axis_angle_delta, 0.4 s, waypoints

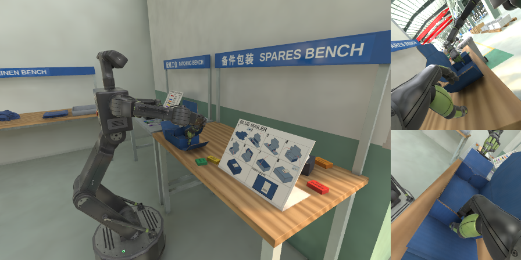R 460 -140 39, -11 5 -99, -1 100 5, 0, tips 16 40 124, 17 51 126, 6 45 63, -10 43 56, -22 42 50. L 457 291 120, 1 -49 -87, -2 87 -49, 63, tips 15 -8 125, 24 -85 126, 7 -85 126, -10 -40 66, -22 -39 60. Base. Camera -119 -1263 543, 47 83 -31, 86 -50 -3

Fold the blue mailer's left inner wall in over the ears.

right position: -0.2 -0.3 -0.6; rotation: -0.56 0.77 0.29 0.4; thumb: 0.3 3.2 -1.7; index: 0.6 -3.2 -1.9; middle: 0.0 -0.1 0.1; ring: 0.1 -0.1 0.0; little: 0.1 -0.1 0.1
left position: 0.0 -5.1 -2.2; rotation: 0.98 -0.15 0.10 1.9; thumb: 0.0 -0.1 0.0; index: 0.0 0.0 0.0; middle: 0.0 0.0 0.0; ring: 0.0 0.0 0.0; little: 0.0 0.0 0.0
base: 0.0 0.0 0.0
